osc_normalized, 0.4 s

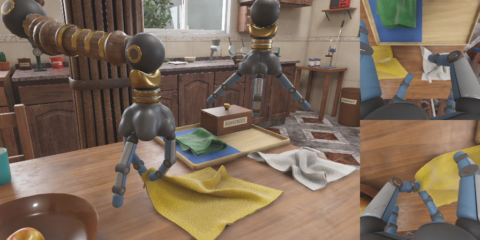R 668 -111 82, 1 -1 -100, 83 56 0, 4, tips 0 -14 174, 116 0 177, -2 9 173, -115 0 177. L 616 278 183, 0 0 -100, -71 70 0, 65, tips 0 43 179, 147 0 157, 0 -42 179, -145 0 158. Base. Camera 1167 -307 389, -83 47 -30, 49 87 0

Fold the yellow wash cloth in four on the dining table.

[0.013, -0.225, 0.030, 0.007, -0.004, 0.201, 1.00, 0.000, 0.000, 0.000, 0.000, 0.000, 0.000, 0.000, 0.000, 0.000, 0.000, 0.000, 0.000, 0.044, -0.223, -0.033, 0.000, 0.000, 0.000, 0.33, 0.000, 0.000, 0.000, 0.000, 0.000, 0.000, 0.000, 0.000, 0.000, 0.000, 0.000, 0.000, 0.000, 0.000, 0.000]
